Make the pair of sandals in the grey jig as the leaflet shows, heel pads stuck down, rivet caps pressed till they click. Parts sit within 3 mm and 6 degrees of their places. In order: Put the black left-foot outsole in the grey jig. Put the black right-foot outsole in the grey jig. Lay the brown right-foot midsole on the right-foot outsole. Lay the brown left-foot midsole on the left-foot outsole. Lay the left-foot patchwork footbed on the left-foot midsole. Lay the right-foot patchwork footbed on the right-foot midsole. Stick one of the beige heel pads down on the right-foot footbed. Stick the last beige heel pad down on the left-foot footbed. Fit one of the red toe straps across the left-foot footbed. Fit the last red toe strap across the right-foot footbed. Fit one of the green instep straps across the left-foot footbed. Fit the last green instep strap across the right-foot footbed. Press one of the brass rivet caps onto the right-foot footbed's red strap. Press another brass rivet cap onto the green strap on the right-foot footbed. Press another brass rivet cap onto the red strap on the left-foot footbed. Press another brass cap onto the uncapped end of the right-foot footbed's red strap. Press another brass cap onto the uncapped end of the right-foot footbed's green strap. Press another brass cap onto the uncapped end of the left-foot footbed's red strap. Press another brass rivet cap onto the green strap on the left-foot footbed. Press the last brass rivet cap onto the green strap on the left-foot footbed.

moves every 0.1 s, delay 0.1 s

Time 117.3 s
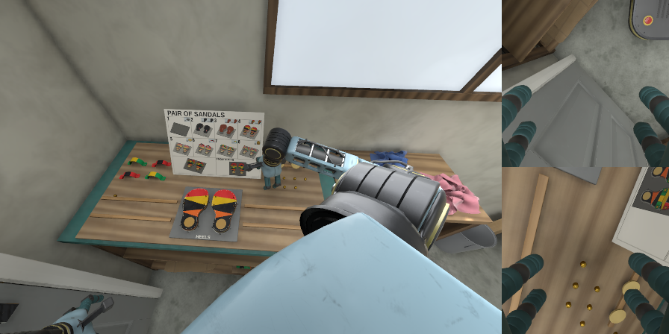C552 R515642351497598520477480595068t518459627i519543628m481543628r481456630e586592306 L403651240489598513566517427092t518554631i519446631m481445631r481554631e420600157 E458552

R533499528495546498500t500508491i500488487m500489488r500513485 L476503478
R533500528495546498500t500504496i500495494m500495495r500505494 L486503487
R533500528495546499500i500497497m500498498r500503496
R534501528495546499500t500504498i500495498m500495498r500505498e488505508
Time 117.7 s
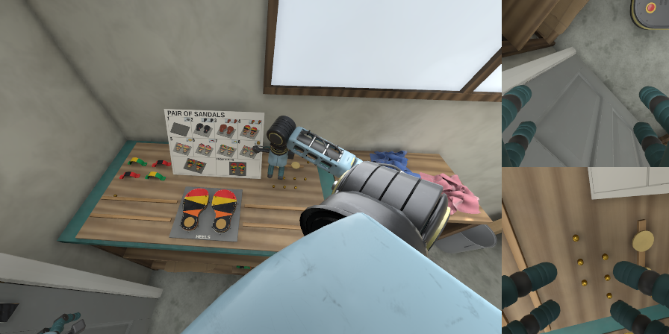C552 R527642361508599512532486594039t519472612i519528612m481528612r481471613e581597306 L393652231488598513566518427092t518554631i519446631m481445631r481554631e419593150 E458552

R534502528495546500500t500500499i500499499m500499499r500502498e493496513
R534504529495546501500t500503499i500495498m500495498r500505498e494495513
R534505529496546502500t500499500i500502500m500502500r500499499e492497512
R534509528496545503500t500499501r500499500
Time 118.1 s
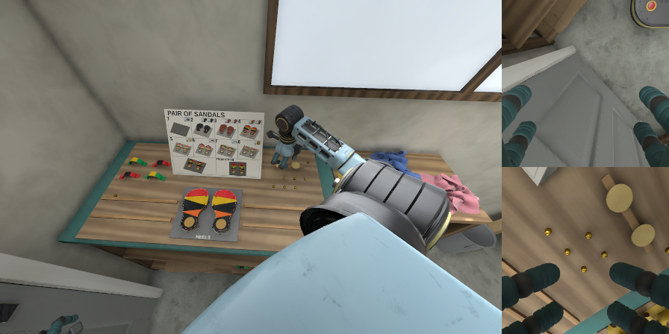C552 R538643370511599500574492567033t519475611i519524611m481524611r481475611e578596310 L393652231488598513566518427092t518554631i519446631m481445631r481554631e419593150 E458552

R534514528497545503500
R534524527497545503500
R532533526498543503500
R527542521498536503500
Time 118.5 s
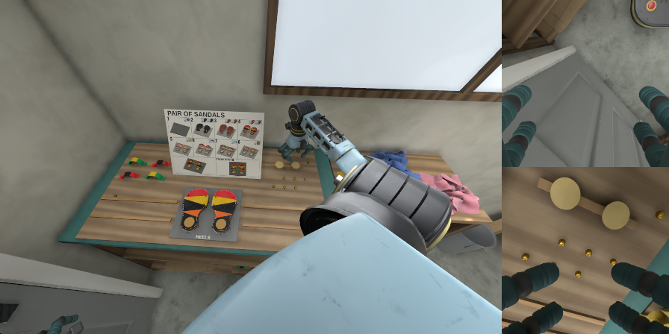C552 R547647378506600492595497530037t519473611i519527611m481527611r481474611e575597312 L393652231488598513566518427092t518554631i519446631m481445631r481554631e419593150 E458552

R519546515499526502500
R512541508500516501500
R506532503
R502519501
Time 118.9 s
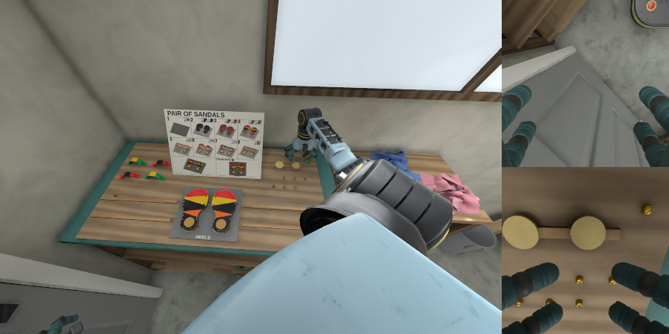C552 R554662384499599488600501495037t519473612i519527611m481527611r481474611e568599315 L393652231488598513566518427092t518554631i519446631m481445631r481554631e419593150 E458552

R501509500
hold
hold
hold
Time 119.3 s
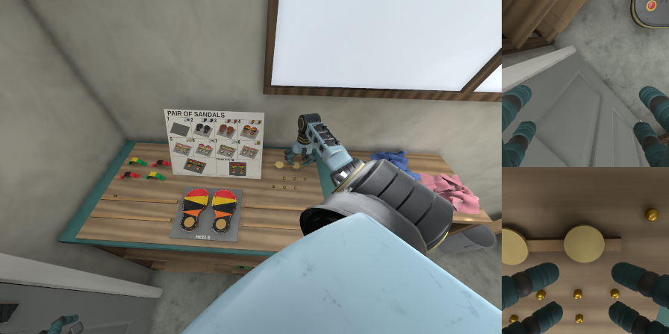C552 R555665384499599489600500494037t519473612i519527611m481527611r481474611e567600315 L393652231488598513566518427092t518554631i519446631m481445631r481554631e419593150 E458552

hold
R500505499501500500500
R500511499
R500519498
R499524499501500499500
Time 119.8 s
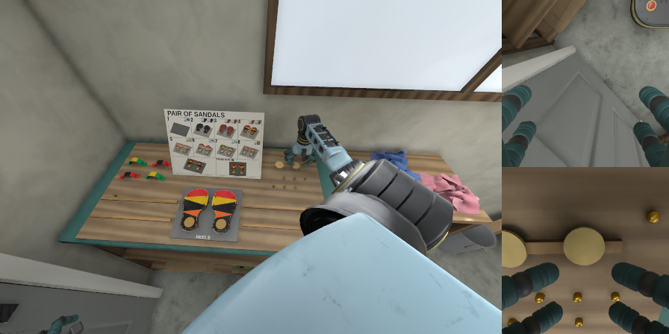C552 R555667384499599490600500494037t519473612i519527611m481527611r481474611e566600315 L393652231488598513566518427092t518554631i519446631m481445631r481554631e419593150 E458552

R499523499
R500518499
R500513499501500500500
R501509499
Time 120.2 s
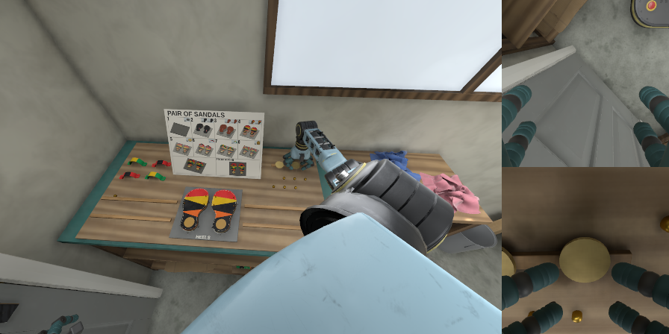C552 R554674384500600490600500494037t519473612i519527611m481527611r481474611e564601316 L393652231488598513566518427092t518554631i519446631m481445631r481554631e419593150 E458552

R500506499
hold
hold
hold
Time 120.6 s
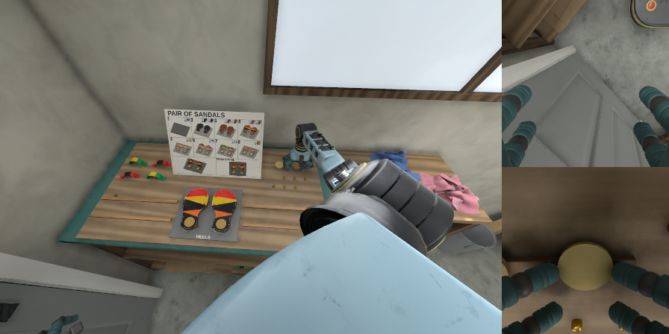C552 R554676385500600491600500494037t519474611i519527611m481527611r481474611e563601317 L393652231488598513566518427092t518554631i519446631m481445631r481554631e419593151 E458552

Rt500503498i500497498m500497498r500502498
hold
R501502499i500496498m500497498r500503498
Rt500499501i500501501m500496499r500503499
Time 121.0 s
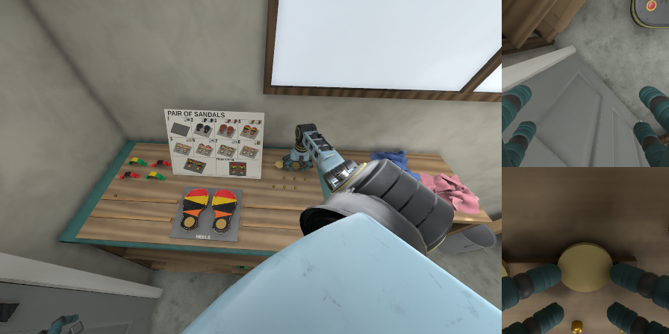C552 R554676385500600491600500494033t519476609i519525609m481524609r481475610e563601316 L393652231488598513566518427092t518554631i519446631m481445631r481554631e419593150 E458552

Ri500501501m500495500r500504500
Rt500501499i500498499m500499499r500501499
Rt500503498i500495498m500498498r500503498
Rt500504498i500494498m500498498
Rt500504499r500503498
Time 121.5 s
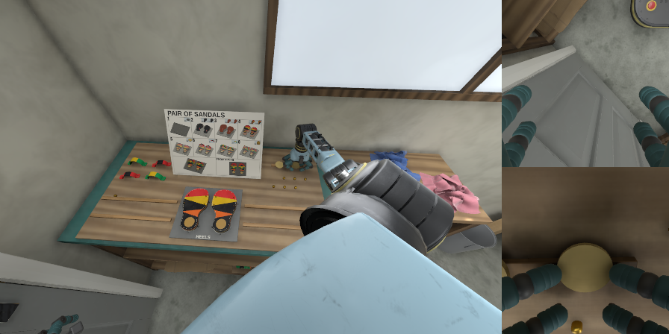C552 R554676385500600491600500494029t519477608i519523608m481520607r481479608e563601316 L393652231488598513566518427092t518554631i519446631m481445631r481554631e419593150 E458552

R501498499
R501495499i500496499m500499500
R501490498t500503499m500499500r500501500
R499484497500499500500
R494478493500497500500
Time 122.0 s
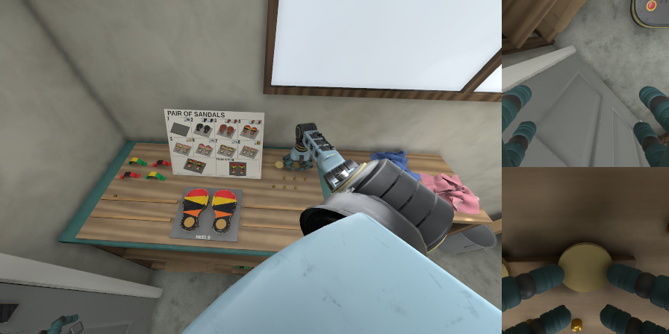C552 R554675384500600491600500494029t519478608i519523609m481519607r481481607e564601315 L393652231488598513566518427092t518554631i519446631m481445631r481554631e419593150 E458552

R488474488500494500500
R479474479500490500500e516503485
R471477472500486500500
R465482466499483500500
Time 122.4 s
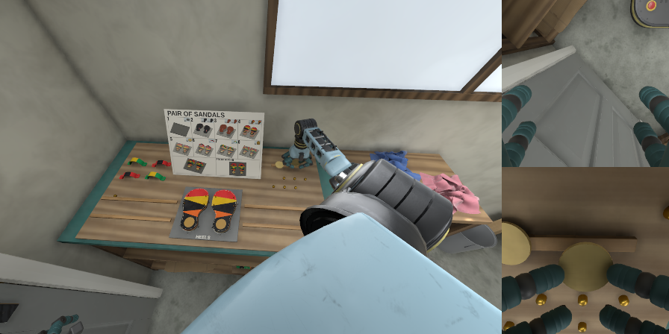C552 R550667381501600492600499501029t519478608i519523609m481519607r481481607e569602311 L393652231488598513566518427092t518554631i519446631m481445631r481554631e419593150 E458552

R462486463499482500500
R460491462499481500500t500503499i500494498m500499500r500501500
R460494462499481501500
R460497462499480501500
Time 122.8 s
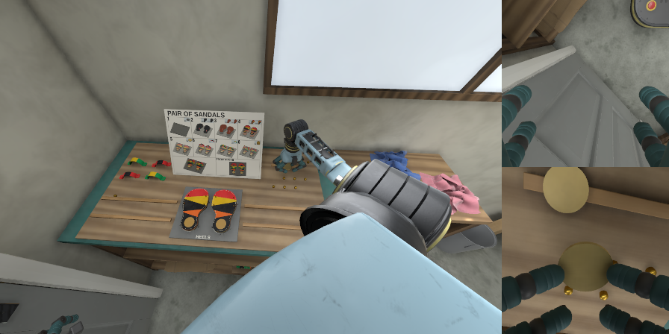C552 R538663370503600492598499521029t519478609i519523609m481518607r481482607e571605305 L393652231488598513566518427092t518554631i519446631m481445631r481554631e419593150 E458552

R460498461499480501500
R460499462499480500500
R459500461499481500500
R459500462499481500500e494506496
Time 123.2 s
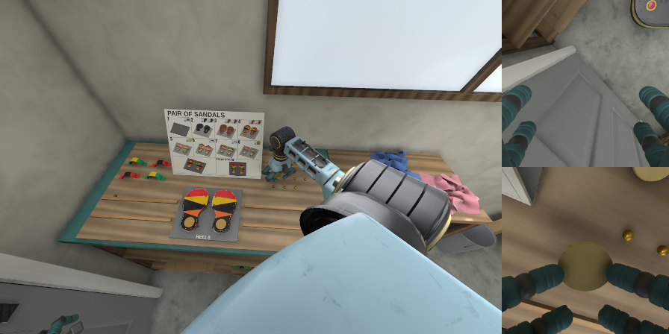C552 R527662359505600493592499539029t519477609i519523609m481518607r481482607e571607302 L393652231488598513566518427092t518554631i519446631m481445631r481554631e419593150 E458552

R459500462499481501500e493505498
R460500462499481501500
R461500462499480501500
R461500462500480501500
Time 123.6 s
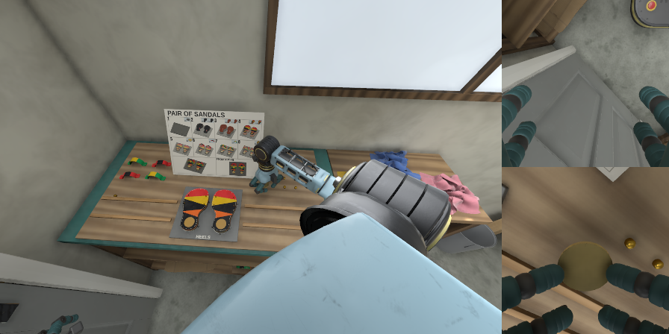C552 R513662346507600494580498559029t519477609i519523609m481518607r481482607e568609301 L393652231488598513566518427092t518554631i519446631m481445631r481554631e419593150 E458552

R460500462500481501500
R460500462500481501500
R460500463500481500500
R461500463499481500500
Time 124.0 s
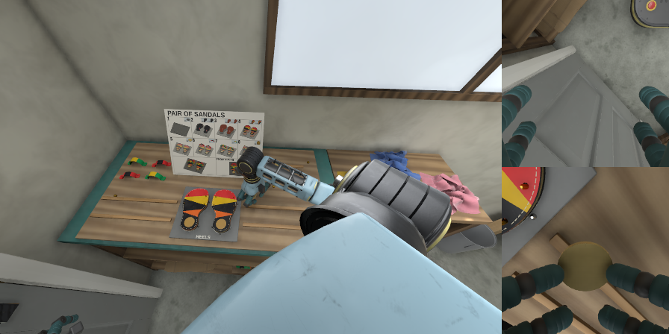C552 R500663334508600495566498575029t519477609i519523609m481518607r481482607e562612301 L393652231488598513566518427092t518554631i519446631m481445631r481554631e419593150 E458552

R460501463500481501500
R461503463500481501500
R461505462500481501500
R462507464499481501500
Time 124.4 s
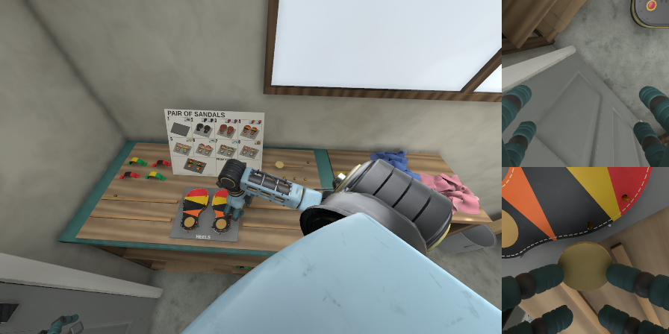C552 R487663323509600497549498587029t519477609i519523609m481518607r481482607e554614300 L393652231488598513566518427092t518554631i519446631m481445631r481554631e419593150 E458552

R465510467499483501500
R475513476500487501500
R486515485
R494511493
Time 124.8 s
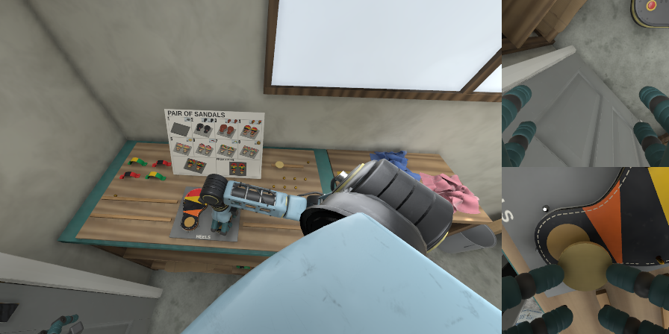C552 R477667313509600498532498595029t519477609i519523609m481518607r481482607e547616299 L393652231488598513566518427092t518554631i519446631m481445631r481554631e420593150 E458552

hold
hold
hold
hold
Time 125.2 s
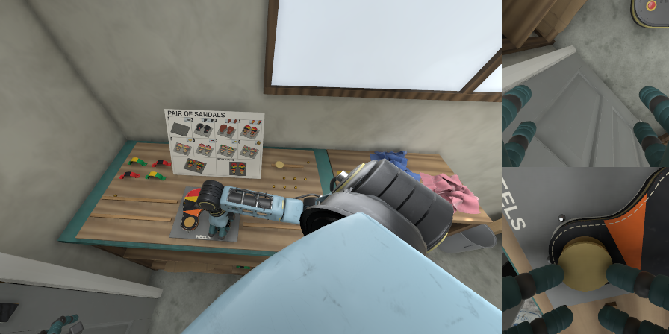C552 R476669312509600499531498595029t519477609i519523609m481518607r481482607e546616298 L393652231488598513566518427092t518554631i519446631m481445631r481554631e419593150 E458552

R501503500
R500506500
R500508500
R500508500
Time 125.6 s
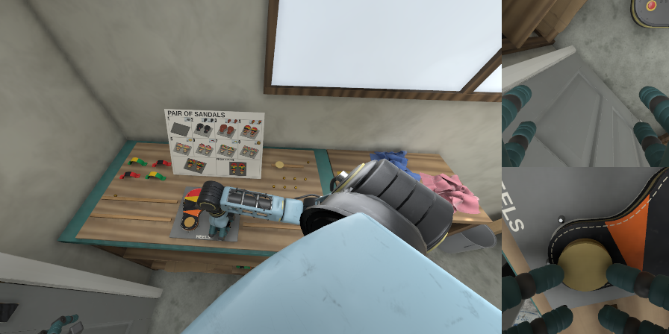C552 R476671312509600499531499595029t519477609i519523609m481518607r481482607e546617298 L393652231488598513566518427092t518554631i519446631m481445631r481554631e420593150 E458552

R501507499
R501506499
R501505499
hold
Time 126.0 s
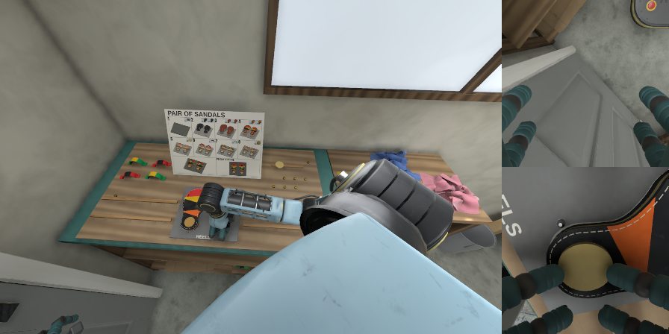C552 R475672312508600499531499595029t519478608i519523609m481518607r481482607e546617298 L393652231488598513566518427092t518554631i519446631m481445631r481554631e419593150 E458552

R502504500
hold
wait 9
R502501501e499499504
R502499501
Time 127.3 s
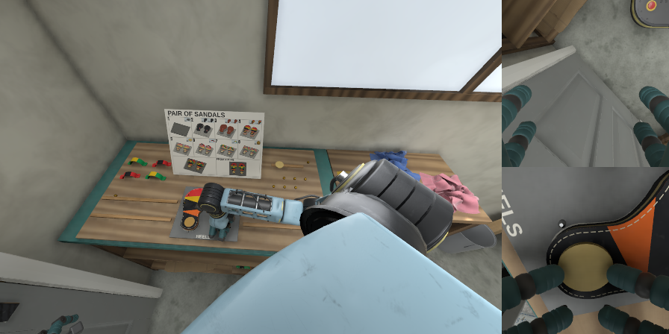C552 R475672312508600499531499595029t519478608i519523609m481518607r481482607e546617298 L393652231488598513566518427092t518554631i519446631m481445631r481554631e419593151 E458552

R502497500
R502496500
hold
R501497500t500503499i500494496
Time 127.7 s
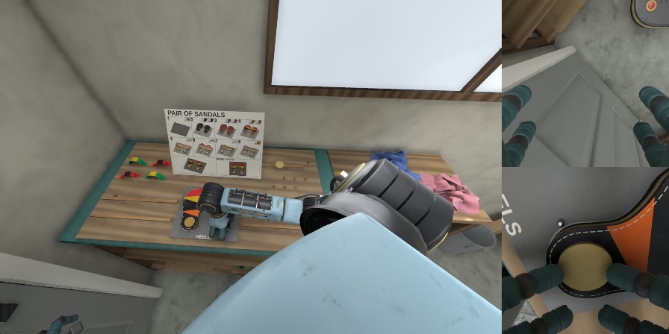C552 R476672312509600499531499595029t519477609i519523609m481518607r481482607e546616298 L393652231488598513566518427092t518554631i519446631m481445631r481554631e420593150 E458552

hold
hold
hold
hold
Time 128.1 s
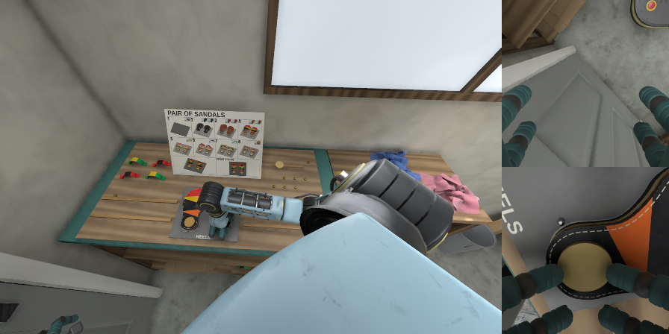C552 R475671312509600499531499595029t519477609i519522609m481518607r481482607e546616299 L393652231488598513566518427092t518554631i519446631m481445631r481554631e420593150 E458552

R501502499t500503499i500496497
Rt500501500i500499499
R501498499t500499500i500501500m500501500r500499500
R503492500t500497501i500503501m500503500r500497500
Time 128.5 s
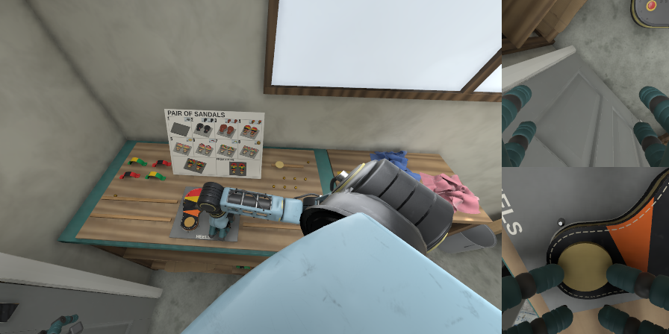C552 R475671312509600499531499595029t519477609i519523609m481518607r481482607e546616299 L393652231488598513566518427092t518554631i519446631m481445631r481554631e420593150 E458552

R510486502500501500500t500496502i500504502m500506501r500494501
R520483505500502500500m500507503r500493503
R536483509499504499500m500506503r500494503
R550485514499506499500i500501501m500504503r500496503
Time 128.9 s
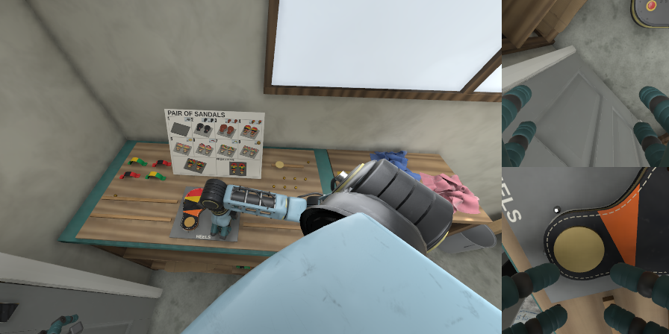C552 R480667313508600498533499594036t519474611i519526611m481524609r481476609e551615299 L393652231488598513566518427092t518554631i519446631m481445631r481554631e420593150 E458552

R561488518499508499500
R567491522500509499500
R570493526500510499500r500499501e560472501
R570495530500510499500m500501500
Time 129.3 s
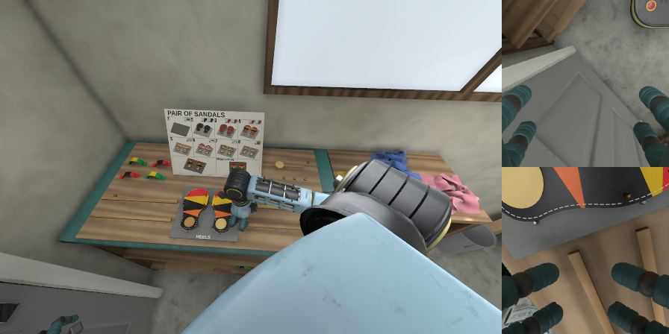C552 R500663320508600497542500591037t519473611i519527611m481526611r481474611e568610299 L393652231488598513566518427092t518554631i519446631m481445631r481554631e419593150 E458552

R566496535500511499500
R562497541500511499500
R557498548500511499500
R551499554500511499500
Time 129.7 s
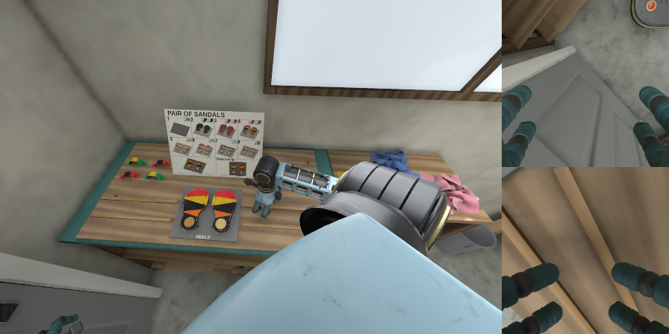C552 R520663332508600495552500585037t519473611i519527611m481527611r481473611e582600299 L392652231488598513566518427092t518554631i519446631m481445631r481554631e419593150 E458552

R543499560500511499500
R536499564500511499500
R529500568501511500500
R523500570501511500500
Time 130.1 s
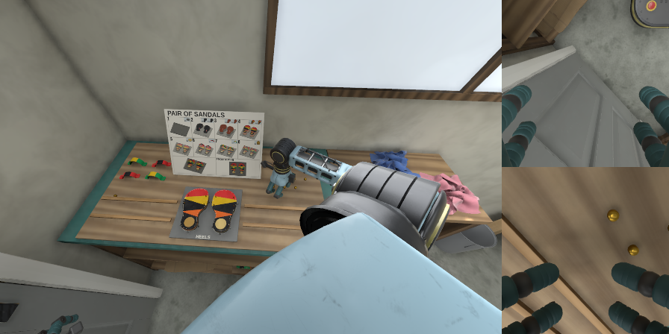C552 R531663349508599493561501579037t519473611i519527611m481527611r481473611e584597302 L392652231488598513566518427092t518554631i519446631m481445631r481554631e419593150 E458552

R517501572501511500500
R512501571501510499500
R509501568501509499500
R506502560501508499500
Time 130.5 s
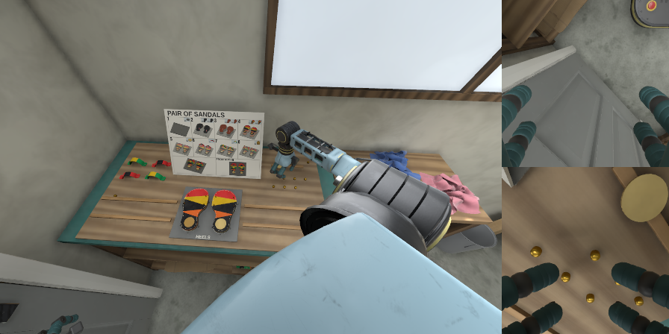C552 R537664375507599491571501570037t519473611i519527611m481527611r481473611e572597314 L393652231488598513566518427092t518554631i519446631m481445631r481554631e419593150 E458552

R504504544
R501507527501503500500
R500506513
R500503505
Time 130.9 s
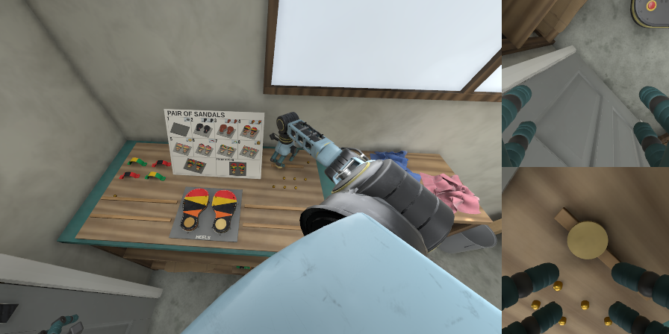C552 R538665386506599491575501567037t519473611i519527611m481527611r481473611e563596321 L393652231488598513566518427092t518554631i519446631m481445631r481554631e419593150 E458552

hold
hold
hold
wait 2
R500505498
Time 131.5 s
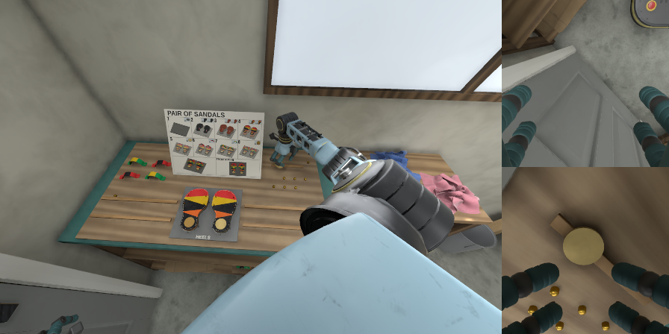C552 R538666387507599492574501567037t519473611i519527611m481527611r481473611e563596321 L393652231488598513566518427092t518554631i519446631m481445631r481554631e419593150 E458552

R500511498501501500500
R500518498
R500521498
R500520498
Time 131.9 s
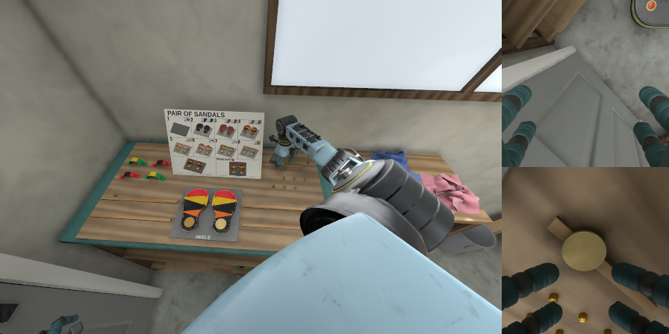C552 R538670387507599492575500566037t519473611i519527611m481527611r481473611e561597321 L393652231488598513566518427092t518554631i519446631m481445631r481554631e419593150 E458552

R500516498
R500512499
R500509499
R500506499501500500500
